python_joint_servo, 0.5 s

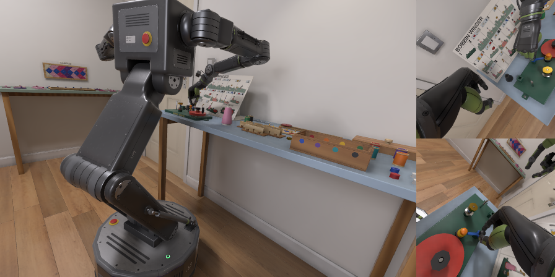R joints 86 25 -106 104 87 -36 -8, 395 46 874, 0 1 -100, 8 100 1, 3, tips 16 33 124, 16 58 125, 6 45 63, -10 43 55, -22 42 51. L joints 54 69 -41 117 84 -71 2, 444 262 1014, 1 0 -100, -77 64 0, 13, tips 15 -27 124, 15 -67 125, 6 -44 74, -10 -41 66, -21 -40 60. Torso joints 423. Base. Camera -595 -603 1005, 85 45 -28, 49 -87 9
right.servo_j([1.501, 0.433, -1.854, 1.810, 1.519, -0.634, -0.135])
right.gripper.move(0.003)
right.move_thumb(0.016, 0.033, 0.124)
right.move_index(0.016, 0.058, 0.125)
right.move_middle(0.006, 0.045, 0.063)
right.move_ring(-0.010, 0.043, 0.055)
right.move_little(-0.022, 0.042, 0.051)
left.servo_j([0.944, 1.209, -0.722, 2.048, 1.463, -1.239, 0.039])
left.gripper.move(0.013)
left.move_thumb(0.015, -0.027, 0.124)
left.move_index(0.015, -0.067, 0.125)
left.move_middle(0.006, -0.044, 0.074)
left.move_ring(-0.010, -0.041, 0.066)
left.move_little(-0.021, -0.040, 0.060)
torso.move(0.423)
base.move(0.000, 0.000, 0.000)

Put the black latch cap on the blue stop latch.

right.servo_j([1.493, 0.431, -1.858, 1.805, 1.511, -0.628, -0.136])
right.gripper.move(0.000)
right.move_thumb(0.017, 0.046, 0.120)
right.move_index(0.018, 0.047, 0.121)
right.move_ring(-0.011, 0.044, 0.055)
left.gripper.move(0.012)
left.move_little(-0.021, -0.039, 0.059)
